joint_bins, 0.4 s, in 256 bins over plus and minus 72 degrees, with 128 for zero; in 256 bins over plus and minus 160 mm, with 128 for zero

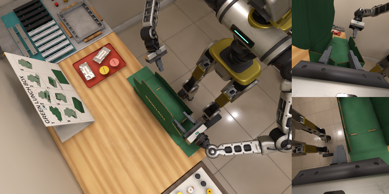R joints 52 73 -76 118 -78 52 -60, 336 -193 71, -1 59 -81, 100 2 1, 0. L joints 30 44 -56 82 -30 55 -109, 427 84 78, 7 -99 -7, -100 -7 0, 51. Torso joints 477. Base. Camera 719 194 1038, -21 -29 -93, -81 58 0

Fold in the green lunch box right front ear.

133 113 129 110 126 136 128 0 128 128 128 128 128 128 128 120 128 128 128 128
